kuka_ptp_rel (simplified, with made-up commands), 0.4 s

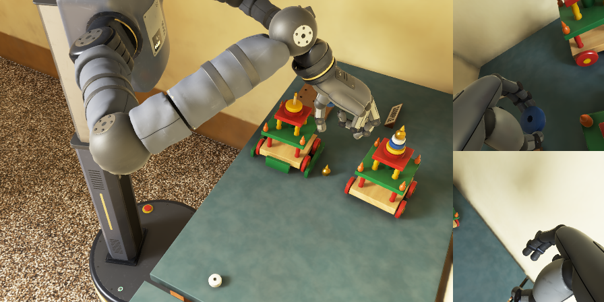R joints 111 65 -84 99 -98 82 -147, 559 -350 536, 0 0 -100, 100 0 0, 48, tips 15 16 124, 23 78 125, 6 79 125, -10 40 66, -21 39 59. L joints 48 42 -66 94 30 -59 52, 603 203 159, 4 0 -100, -100 7 -4, 35, tips 15 -22 124, 23 -71 125, 7 -72 125, -10 -43 56, -22 -41 51. Torso joints 848. Base. Camera 447 -990 1101, -10 69 -71, 99 15 0

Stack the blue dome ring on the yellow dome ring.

R: PTP_REL {A1 -0.05, A2 0.01, A3 -0.03, A4 0.00, A5 -0.02, A6 -0.06, A7 0.00}
R: GRIP(48.0)
L: PTP_REL {A1 2.84, A2 1.36, A3 1.40, A4 16.69, A5 1.58, A6 -14.17, A7 4.46}
L: GRIP(19.7)
